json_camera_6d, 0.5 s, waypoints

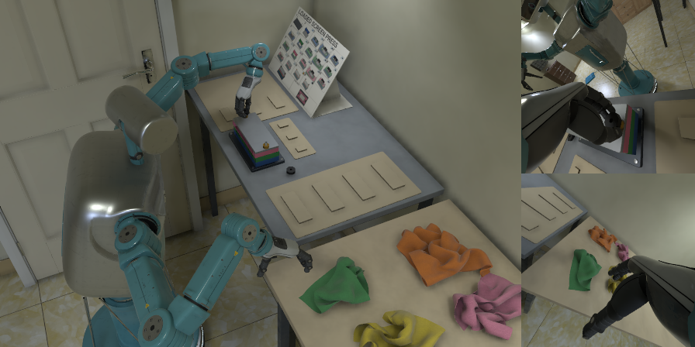R 58 245 1390, 2 73 68, 98 -15 13, 96, tips 15 -12 123, 21 106 124, 4 106 125. L -59 -235 2035, 2 73 68, 43 -62 66, 27, tips 15 -25 125, 24 -67 126, 6 -67 125. Base. Camera 1318, -2 -73 -68
{"right": {"position": [0.058, 0.245, 1.390], "rotation": [-0.198, -0.662, 0.723, 0.980, -0.150, 0.131], "gripper": 0.096, "thumb": [0.015, -0.012, 0.123], "index": [0.021, 0.106, 0.124], "middle": [0.004, 0.106, 0.125]}, "left": {"position": [-0.059, -0.235, 2.035], "rotation": [-0.905, -0.277, 0.323, 0.425, -0.621, 0.658], "gripper": 0.027, "thumb": [0.015, -0.025, 0.125], "index": [0.024, -0.067, 0.126], "middle": [0.006, -0.067, 0.125]}, "base": [0.000, 0.000, 0.000]}

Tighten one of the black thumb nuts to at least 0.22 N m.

{"right": {"position": [0.058, 0.245, 1.391], "rotation": [-0.198, -0.660, 0.725, 0.980, -0.150, 0.131], "gripper": 0.096, "thumb": [0.015, -0.012, 0.123], "index": [0.021, 0.106, 0.124], "middle": [0.004, 0.106, 0.125]}, "left": {"position": [-0.059, -0.236, 2.036], "rotation": [-0.990, 0.107, -0.092, -0.140, -0.673, 0.726], "gripper": 0.040, "thumb": [0.015, -0.019, 0.125], "index": [0.024, -0.075, 0.126], "middle": [0.006, -0.074, 0.125]}, "base": [0.000, 0.000, 0.000]}
